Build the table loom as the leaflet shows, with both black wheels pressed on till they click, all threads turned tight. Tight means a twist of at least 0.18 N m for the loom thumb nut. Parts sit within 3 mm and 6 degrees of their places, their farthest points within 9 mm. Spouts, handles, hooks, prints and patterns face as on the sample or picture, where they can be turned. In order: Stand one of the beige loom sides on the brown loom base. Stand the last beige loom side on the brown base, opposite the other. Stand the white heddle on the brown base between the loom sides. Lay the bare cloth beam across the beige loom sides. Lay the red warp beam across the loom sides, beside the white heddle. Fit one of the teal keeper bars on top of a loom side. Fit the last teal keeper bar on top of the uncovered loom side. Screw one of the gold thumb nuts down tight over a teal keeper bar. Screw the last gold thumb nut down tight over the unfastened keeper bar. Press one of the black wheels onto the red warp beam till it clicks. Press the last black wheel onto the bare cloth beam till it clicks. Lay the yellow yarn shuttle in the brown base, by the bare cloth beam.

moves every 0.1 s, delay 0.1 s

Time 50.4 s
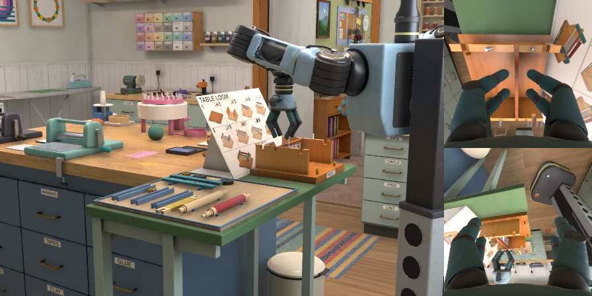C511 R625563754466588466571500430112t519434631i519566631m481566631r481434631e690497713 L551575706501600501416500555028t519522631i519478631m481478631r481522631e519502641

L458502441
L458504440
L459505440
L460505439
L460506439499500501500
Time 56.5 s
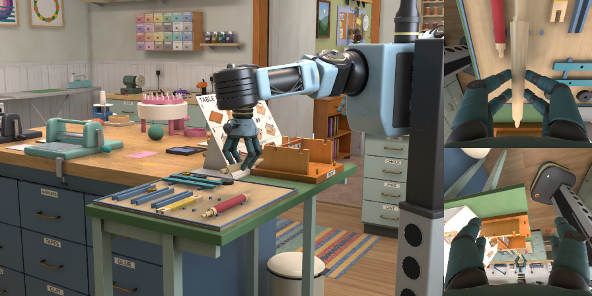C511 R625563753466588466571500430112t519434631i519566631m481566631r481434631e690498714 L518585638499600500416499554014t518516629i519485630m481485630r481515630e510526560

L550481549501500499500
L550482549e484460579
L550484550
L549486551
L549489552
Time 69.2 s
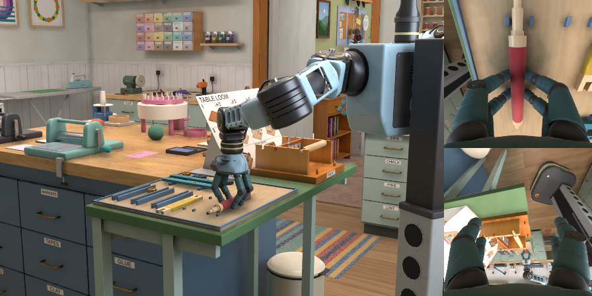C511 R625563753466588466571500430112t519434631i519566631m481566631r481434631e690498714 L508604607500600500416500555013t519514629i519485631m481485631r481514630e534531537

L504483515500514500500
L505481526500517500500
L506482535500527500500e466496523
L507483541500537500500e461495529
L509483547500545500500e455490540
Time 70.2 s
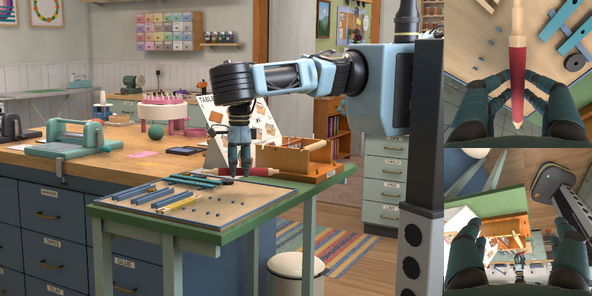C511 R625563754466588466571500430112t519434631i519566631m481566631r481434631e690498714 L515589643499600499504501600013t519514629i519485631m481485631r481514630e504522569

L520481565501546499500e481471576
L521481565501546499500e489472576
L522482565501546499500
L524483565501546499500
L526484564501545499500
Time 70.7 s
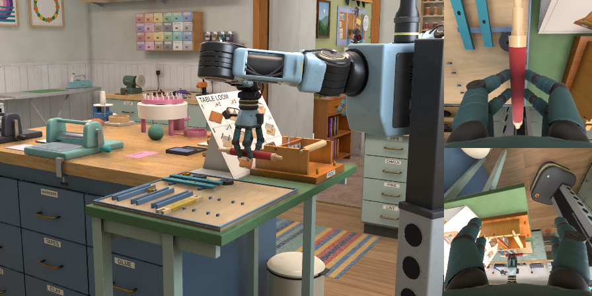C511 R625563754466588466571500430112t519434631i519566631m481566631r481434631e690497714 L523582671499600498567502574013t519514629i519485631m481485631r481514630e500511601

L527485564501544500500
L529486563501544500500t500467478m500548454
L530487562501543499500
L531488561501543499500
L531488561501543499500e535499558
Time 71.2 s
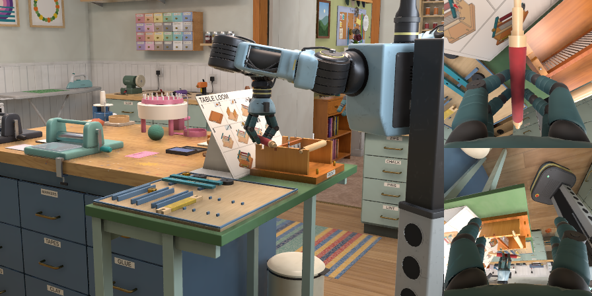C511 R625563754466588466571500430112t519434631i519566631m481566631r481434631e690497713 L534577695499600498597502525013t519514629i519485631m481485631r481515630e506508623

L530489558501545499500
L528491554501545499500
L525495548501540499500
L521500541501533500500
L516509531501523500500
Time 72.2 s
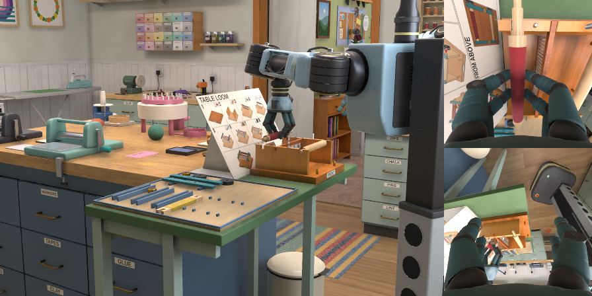C511 R625563754466588466571500430112t519434631i519566631m481566631r481434631e690497713 L550579727499600498584500445013t519514629i519485631m481485631r481515630e531514654

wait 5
L499499498
hold
L499499497
hold
L499499498
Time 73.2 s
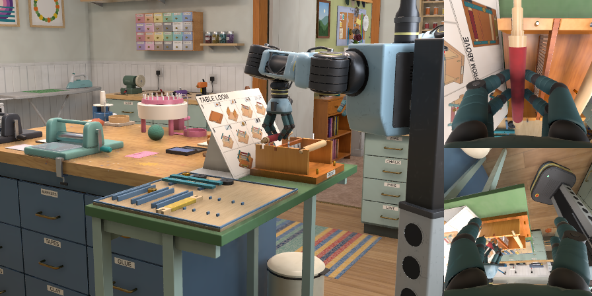C511 R625563754466588466571500430112t519434631i519566631m481566631r481434631e690497713 L550580727499600498584500445013t519514629i519485631m481485631r481515630e531515654

hold
Lt500467479i500548453m500548453r499453456
L500501498501500499500
L500502499503501498500
L500504499504501497500
L500505499
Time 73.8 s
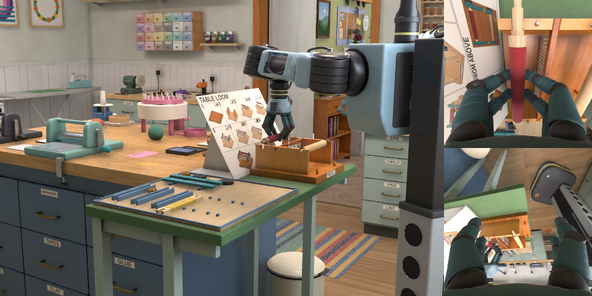C511 R625563754466588466571500430112t519434631i519566631m481566631r481434631e690497713 L550581727501600501583500444013t519514630i519485631m481485631r481515630e529515653

L499506498502500499500
L499505497
L499504497
L499504497
L500505498498500501500
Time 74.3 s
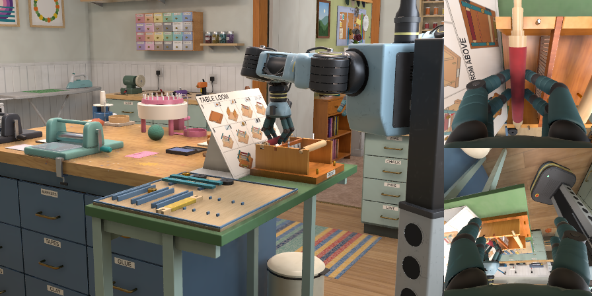C511 R625563754466588466571500430112t519434631i519566631m481566631r481434631e690497713 L550583727501600502583500444013t519514630i519485631m481485631r481515630e528516652

L500506499497500502500
L501505500497500502500
L500503499
L500501499499500501500
L500500498
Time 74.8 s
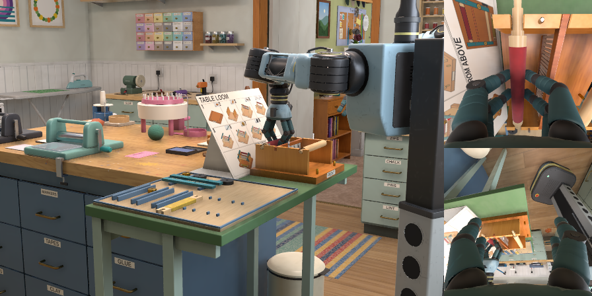C511 R625563754466588466571500430112t519434631i519566631m481566631r481434631e690497713 L550585727499600499583500445013t519514630i519485631m481485631r481515630e531517654

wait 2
Lt500478488i499538474m499538473r499464475
Lt500494498i500510496m500510496r500490496
Lt500501500i500498500m500498500r500501500
Lt500503500i500496500m500496500r500503500
Lt500507500i500494500m500493500r500507500
Lt500510501i500492500m500492500r500509500
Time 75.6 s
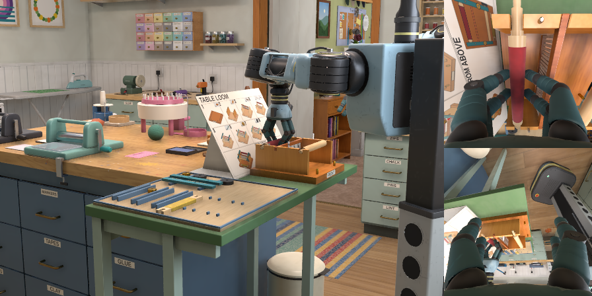C511 R625563754466588466571500430112t519434631i519566631m481566631r481434631e690497713 L550586727499600498583500445022t519518630i519480631m481480631r481518630e531517654

Lt500507501i500494500
Lm500497500
hold
hold
L499498498
L499491499500498500500
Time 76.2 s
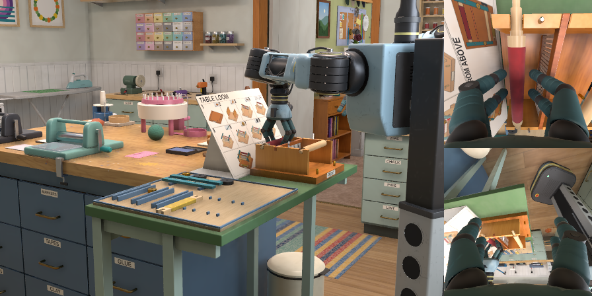C511 R625563754466588466571500430112t519434631i519566631m481566631r481434631e690497713 L550585727499600498583500445035t519525631i519474631m481474631r481526631e531517654

L497483496500496500500t500501500m500499500
L490477489500495500500
L480475478500491500500
L469477467501481500500
L459481458501472500500
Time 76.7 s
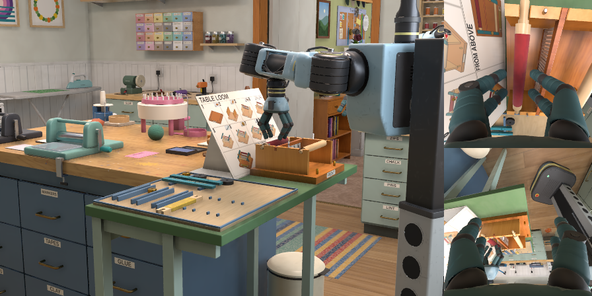C511 R625563754466588466571500430112t519434631i519566631m481566631r481434631e690497713 L545577721499600499589501455035t519526631i519474631m481474631r481526631e524512648

L454485453500468500500e461486456
L451489451500469500500e464488453
L451492450500470499500
L451496449500471499500
L450500449499471499500
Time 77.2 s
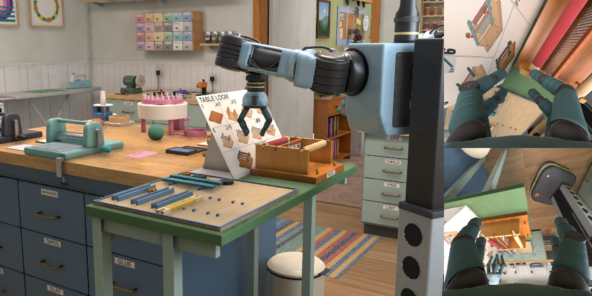C511 R625563754466588466571500430112t519434631i519566631m481566631r481434631e690497713 L526573704499600500600501493035t519526631i519474631m481474631r481526631e510508632

L450504450499470500500
L450508450499470500500
L450512451499470500500
L451516452500470500500
L452521453500470500500e494511459
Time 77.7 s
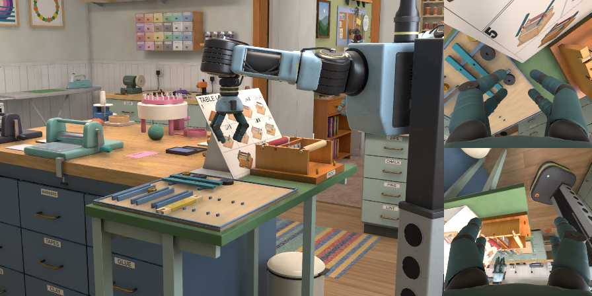C511 R625563754466588466571500430112t519434631i519566631m481566631r481434631e690497714 L503576681500600500592500540035t519526631i519474631m481474631r481526631e500511605

L453525455500470500500e497509462
L455526456499469500500
L458526460499468500500
L463525464499471501500
L470523471500480501500
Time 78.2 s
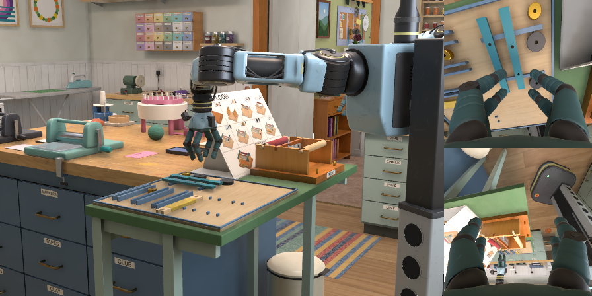C511 R625563753466588466571500430112t519434631i519566631m481566631r481434631e690498714 L485586665501600500568499574035t519526631i519474631m481474631r481526631e499515592

L478521478500488501500
L488519486500493501500
L495515493500496501500
L499509498
L501503499500499500500
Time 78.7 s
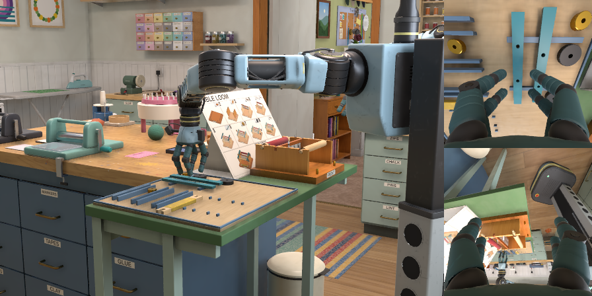C511 R625563754466588466571500430112t519434631i519566631m481566631r481434631e690498714 L478595658500600500555500584035t519526631i519474631m481474631r481526631e499518587

hold
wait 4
L501499500
L502499501
hold
hold
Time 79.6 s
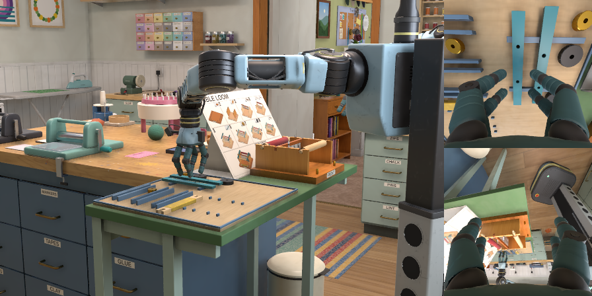C511 R625563754466588466571500430112t519434631i519566631m481566631r481434631e690498714 L478595658500600500554500584035t519526631i519474631m481474631r481526631e499518588

hold
L501505499
L501511499
L501517499
L501519499
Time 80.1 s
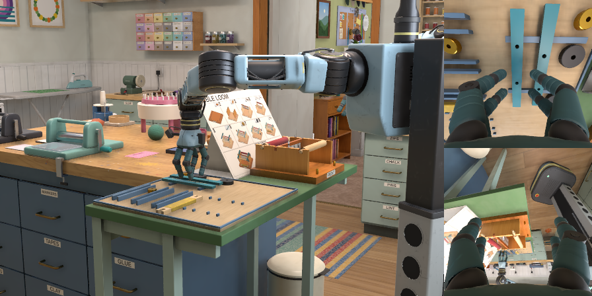C511 R625563753466588466571500430112t519434631i519566631m481566631r481434631e690498714 L478597659500600500554500584035t519526631i519474631m481474631r481526631e499518588

L501518499
L501514498t500496500i500505500m500505500r500496500
L501509499
Lt500496500m500505500
Lt500496500i500505500m500505500r500496500
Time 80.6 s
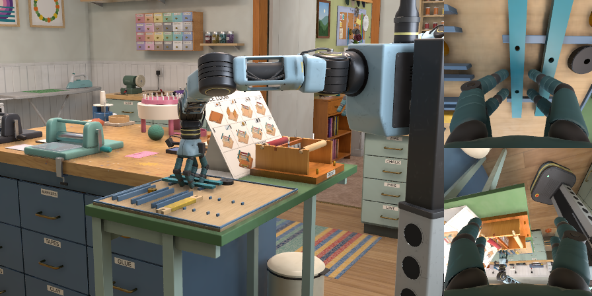C511 R625563754466588466571500430112t519434631i519566631m481566631r481434631e690498714 L478604658500600500554500584029t519523631i519478631m481477631r481523631e499520590

L501500499t500496500i500504500m500505500
Lt500496500i500504500m500505500r500496500
Lt500496500i500505500m500505500r500496500
Lt500496500m500505500
Lt500501500i500505500m500505500r500496500
Lt500493498i500511496m500511496r500490497
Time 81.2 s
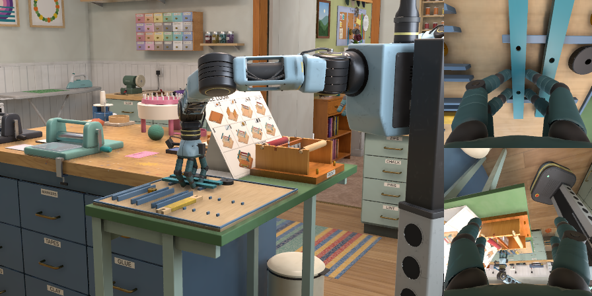C511 R625563753466588466571500430112t519434631i519566631m481566631r481434631e690498714 L478604658500600500554500584017t519517631i519483631m481484631r481518631e499520590

Lt500478489i500533481m500532481r500468483
Lt500465478i500545462m500546461r500453463
Lt500463474i500548454m500548454r500451455
L501495499t500465475r500452456
L501487500t500466476
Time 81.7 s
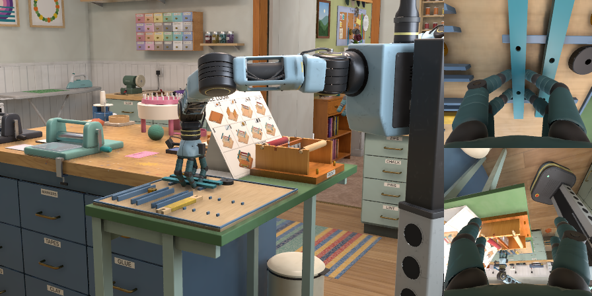C511 R625563754466588466571500430112t519434631i519566631m481566631r481434631e690498714 L478604658500600500554500584012t519515629i519486631m481487631r481515630e499520590

L507478502r500453457
L518471506t499466477
L533469510
L547468516500501500500
L556470519e500488510
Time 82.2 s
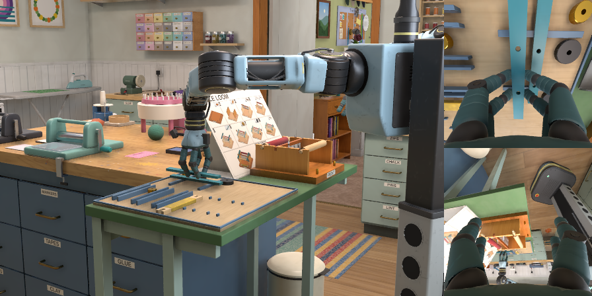C511 R625563753466588466571500430112t519434631i519566631m481566631r481434631e690498714 L483596660500600500554499584012t518515629i519486631m481487631r481515630e499518588

L561472522
L563474523
L564475525
L564477527
L563478529
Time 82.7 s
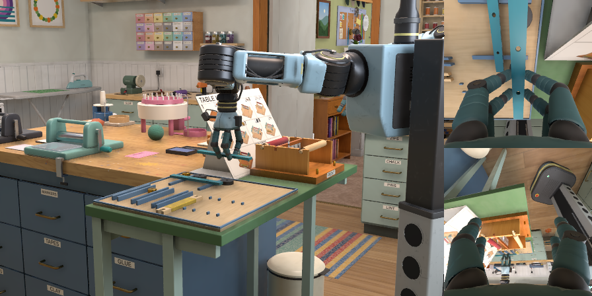C511 R625563754466588466571500430112t519434631i519566631m481566631r481434631e690498713 L508584670499600500555500584012t518515629i519486631m481486631r481515630e499514594

L562480532
L561482534e511484552
L560483538500501499500
L558485541
L557487544
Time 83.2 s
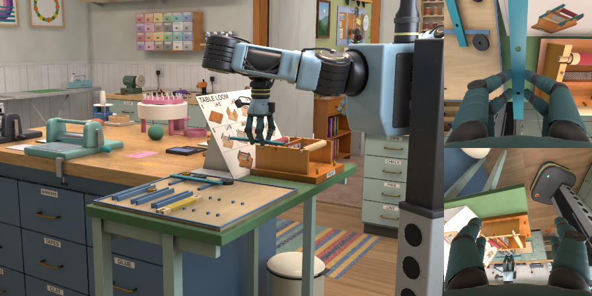C511 R625563754466588466571500430112t519434631i519566631m481566631r481434631e690497714 L536575685500600500555500583012t518515629i519486631m481486631r481515630e505506620

L554490547
L551492550
L548494553
L546496555
L545498556
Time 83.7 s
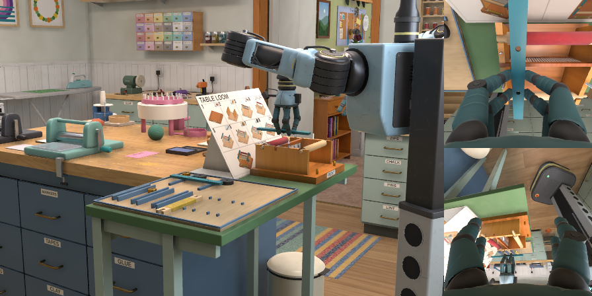C511 R625563754466588466571500430112t519434631i519566631m481566631r481434631e690497713 L556571704500600499556501583012t518515629i519486631m481486631r481515630e516505639

L543499555
L540500551502501500500t501466478m500548453
L534503545
L528506536
L519510525
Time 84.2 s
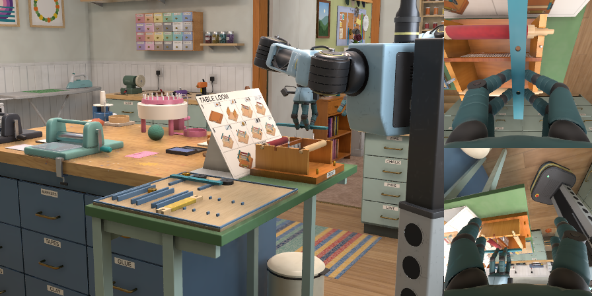C511 R625563754466588466571500430112t519434631i519566631m481566631r481434631e690497713 L574571727500600499556501583012t519514629i519486631m481487631r481515630e540509658

L510513513
L503512504
hold
hold
hold
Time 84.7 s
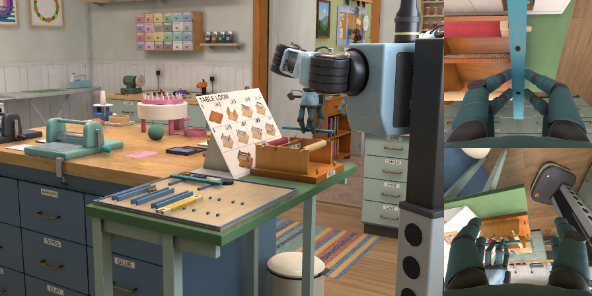C511 R625563754466588466571500430112t519434631i519566631m481566631r481434631e690497713 L579576734500600500556500583012t519514629i519486631m481487631r481515630e550514662

hold
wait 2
L498500498
L498500497
hold
L499499497t499467479i500548453
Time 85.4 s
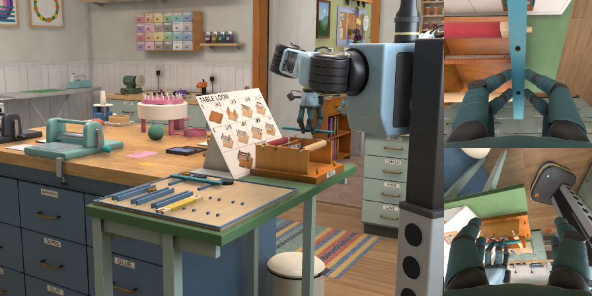C511 R625563754466588466571500430112t519434631i519566631m481566631r481434631e690497713 L579576733500600500556500583012t519514629i519486631m481487631r481515630e550514662

hold
hold
hold
L499501499497500501500
L500502499495500501500
L500504499
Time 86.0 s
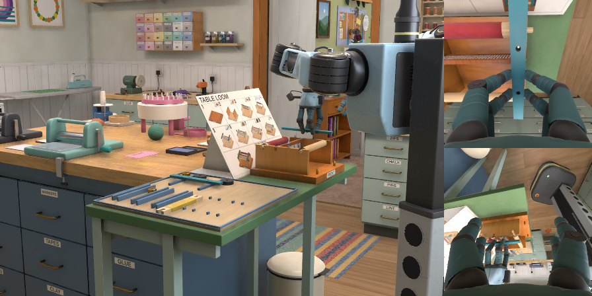C511 R625563754466588466571500430112t519434631i519566631m481566631r481434631e690497713 L578576733500600499556501583012t518515629i519486631m481487631r481515630e550514662

L500505498498500501500
L499506498
L499506497
L500506497
L500507498
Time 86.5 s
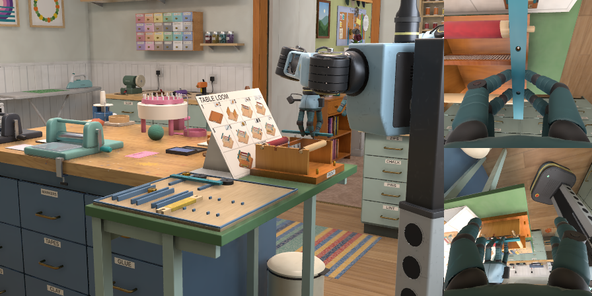C511 R625563754466588466571500430112t519434631i519566631m481566631r481434631e690497713 L578579733499600496556504583012t518515629i519486631m481487631r481515630e554516663

L500507498
L500507498
L499506498
L499505498
L499503497
